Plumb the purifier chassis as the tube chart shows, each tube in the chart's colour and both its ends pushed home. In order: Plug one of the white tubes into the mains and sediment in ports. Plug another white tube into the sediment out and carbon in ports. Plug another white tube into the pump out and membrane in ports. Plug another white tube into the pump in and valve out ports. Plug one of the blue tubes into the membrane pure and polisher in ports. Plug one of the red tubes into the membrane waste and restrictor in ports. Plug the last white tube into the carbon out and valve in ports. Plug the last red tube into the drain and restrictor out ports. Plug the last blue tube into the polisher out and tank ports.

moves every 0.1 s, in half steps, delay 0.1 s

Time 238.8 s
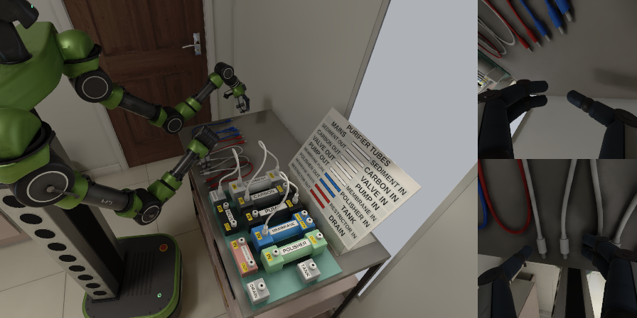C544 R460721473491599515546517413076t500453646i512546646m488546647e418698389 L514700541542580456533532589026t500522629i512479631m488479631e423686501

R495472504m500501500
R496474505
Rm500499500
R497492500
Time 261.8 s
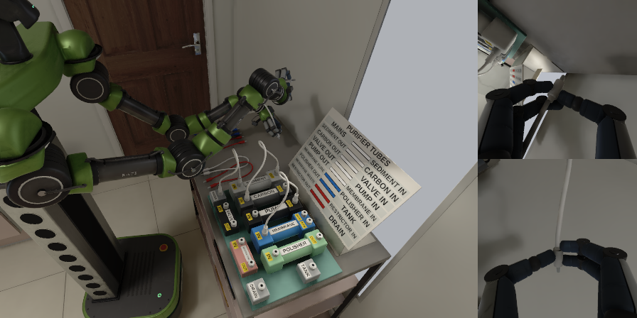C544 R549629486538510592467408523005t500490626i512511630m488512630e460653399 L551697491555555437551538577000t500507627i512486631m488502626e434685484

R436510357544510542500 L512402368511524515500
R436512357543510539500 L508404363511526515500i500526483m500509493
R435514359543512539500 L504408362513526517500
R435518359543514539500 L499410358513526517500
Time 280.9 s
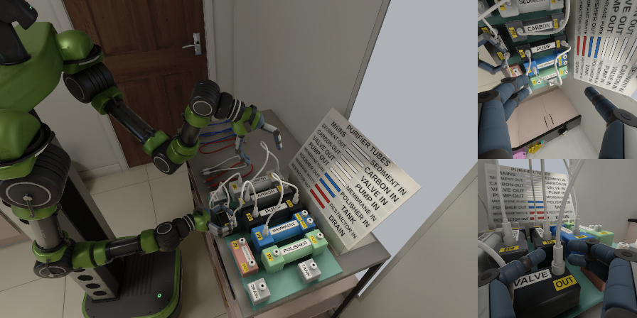C544 R497706383600496499499492400031t500474631i512522631m488521630e356706345 L521638396543589486590459513086t500552645i512449646m488448646e441669423

R427474501t500501500
R442474502t500502499
R464482501t500503499
hold
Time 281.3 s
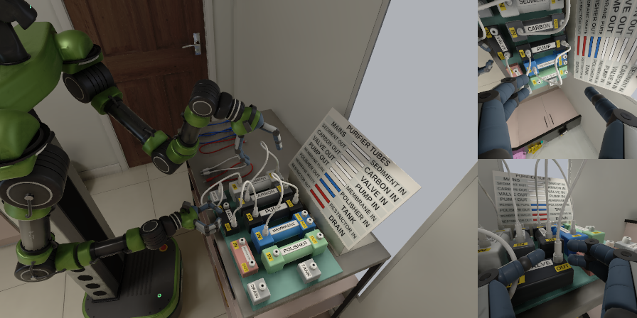C544 R487702383600496499499492400029t500475630i512521630m488521630e348702341 L521638396543589486590459513086t500552645i512449646m488448646e441669423

R492496501t500502499
Rt500502499
hold
hold
R493492485t500501500 L496490502t500492498i500509498m500509498
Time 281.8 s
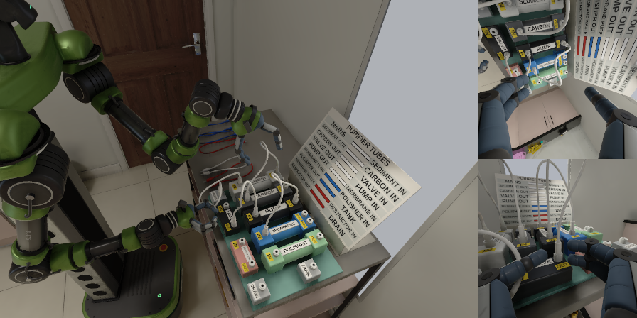C544 R486702383600496499499492400026t500478629i512521630m488521630e347701340 L521638396543589486590459513086t500552645i512449646m488449646e441669423

R489482465498500499500 L496482502t500488493i500512494m500512494
R481468437495502496500 L497468500t500487490i500513490m500513490
R475450422490506493500 L497456500t500487486i500513486m500513486
R471428442474512481500t500500501 L496446505497498498500t500488490i500511490m500512490
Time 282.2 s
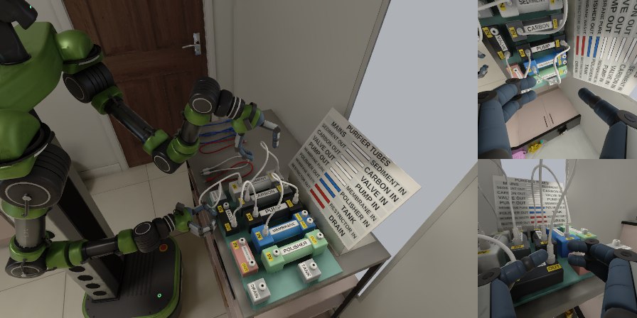C544 R484698375600495499498490401026t500479629i512521630m488521630e342699346 L521634396543589486590459513054t500536635i512465636m488465636e443666422

R471406472456516468500 L496442512492492497500t500489495i500511495m500511495
R481394506441512459500t500499500 L496454526483482493500t500490498i500510498m500510498
R492390524433504456500 L495472538474474491500t500494499i500506499m500506499
R508392543430494457500 L494492550468468489500t500497499i500502499m500502499
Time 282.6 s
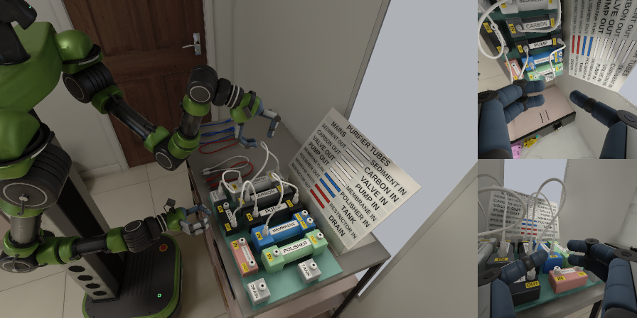C544 R481682372597476496488465407026t500478629i512521630m488521630e339698345 L521627398546587483588457522029t500524630i512477630m488477630e445663422

R521398560429488458500 L494504555467464488500t500491496i500506498m500507498
R535408575428484460500 L492514559467462488500t500497499i500502500m500502500
R544418582425480463500 L492518559465462487500t500492496i500506498m500506498
R552426582425478467500 L492524559465464487500t500504502i500499501m500498501
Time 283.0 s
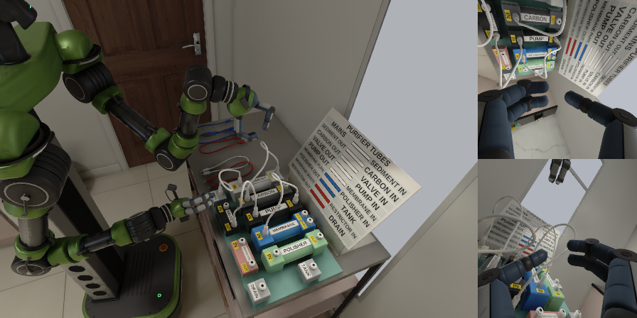C544 R485667383589458517483435426027t500478629i512521630m488521630e351704346 L520628407556580478578459547019t500518627i512481629m488481629e443669427

R554430582422478471500 L491526560467464488500
R558432577422476475500 L491528563467464488500t500505503
R558434570421474480500 L491528563467464488500
R552436558417472484500 L490530562467464488500
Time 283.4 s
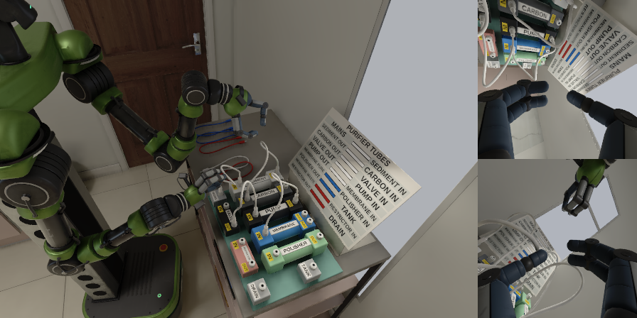C544 R493658395580457542480415451027t500478629i512521630m488521630e367709349 L519632415564573475566463565025t500522629i512480630m488480630e440675431

R546438546415472485500 L490530562467464488500
R536442539412478485500 L490530562468462489500
R528446533411484482500 L490532562468464489500
R523448529409492478500 L489530563468464489500
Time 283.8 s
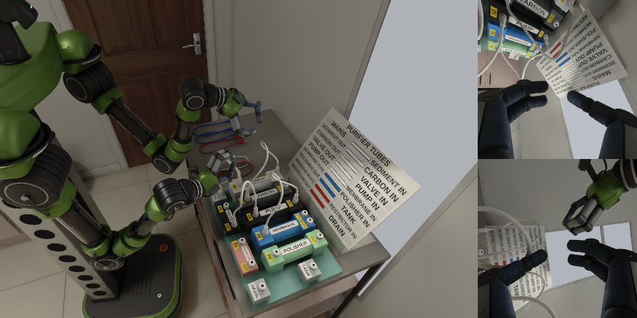C544 R501648403568479570474403497027t500478629i512521630m488521630e404709355 L519637425574563477547475584025t500522630i512480630m488479630e434684437

R522450524410498474500 L489532563468464489500
R527452517411506470500 L488530558469466488500
R532456511412510468500 L487528555471468489500
R539464504414512469500 L489524549475472490500
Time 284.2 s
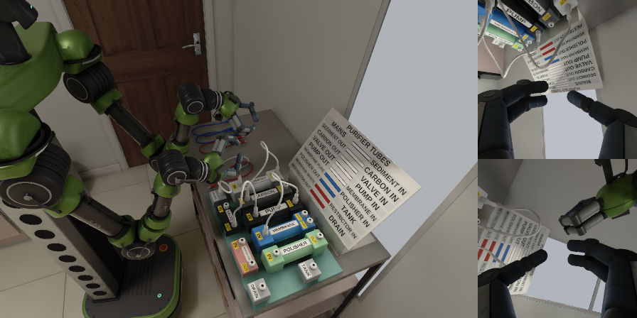C544 R505641407567505574460418541027t500478629i512521630m488521630e425702363 L517642435582554482529488595025t500522630i512480630m488479630e429690442

R544470497415514470500 L490522545477474491500
R546478494420514471500 L492520539481476491500
R544484490424514475500 L492518534483478493500
R538488488435514480500 L492514529486482495500
